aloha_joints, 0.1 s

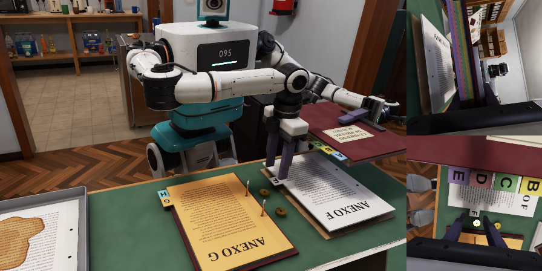R joints 92 17 -89 90 -88 92 -5, 457 -29 74, 0 0 -100, 98 -20 0, 52. L joints 32 49 -25 77 144 -84 5, 479 197 155, 0 -100 1, 0 1 100, 37. Torso joints 326. Base. Camera 907 -564 536, -74 48 -48, 53 85 2
[0.561, 0.854, -0.435, 1.345, 2.505, -1.466, 0.087, 0.29, 1.611, 0.295, -1.548, 1.577, -1.531, 1.603, -0.088, 0.41, 0.326, 0.000, 0.000, 0.000]

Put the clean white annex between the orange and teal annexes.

[0.555, 0.852, -0.429, 1.349, 2.518, -1.464, 0.085, 0.00, 1.606, 0.298, -1.550, 1.584, -1.540, 1.593, -0.085, 0.41, 0.326, 0.000, 0.000, 0.000]
